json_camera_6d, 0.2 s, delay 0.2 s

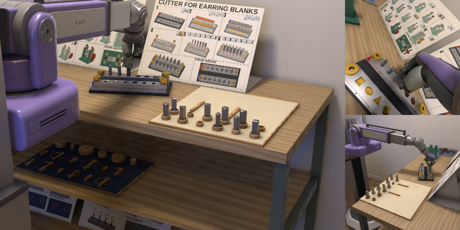R -151 -173 1925, 0 94 35, -16 -34 93, 6, tips 15 37 122, 24 57 122, 6 59 123, -8 29 66, -17 31 58. Base. Camera 626, 1 -93 -37
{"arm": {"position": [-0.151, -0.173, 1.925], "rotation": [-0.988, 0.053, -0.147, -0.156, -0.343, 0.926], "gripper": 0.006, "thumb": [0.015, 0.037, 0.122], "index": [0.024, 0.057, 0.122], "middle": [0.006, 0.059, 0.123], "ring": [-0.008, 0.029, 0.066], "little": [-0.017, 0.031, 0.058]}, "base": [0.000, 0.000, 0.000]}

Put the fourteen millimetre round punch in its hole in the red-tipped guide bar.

{"arm": {"position": [-0.151, -0.171, 1.925], "rotation": [-1.000, -0.011, 0.013, 0.016, -0.343, 0.939], "gripper": 0.000, "thumb": [0.015, 0.044, 0.120], "index": [0.023, 0.054, 0.121], "middle": [0.006, 0.055, 0.121], "ring": [-0.008, 0.029, 0.064], "little": [-0.016, 0.031, 0.059]}, "base": [0.000, 0.000, 0.000]}
